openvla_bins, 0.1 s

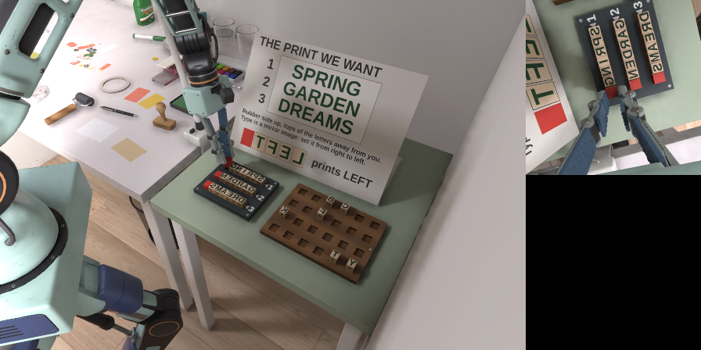R -95 -54 918, 17 82 54, -57 54 -62, 17. Base. Camera 673, -1 -70 -71

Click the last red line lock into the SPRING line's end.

128 130 131 128 128 128 0 128 128 128
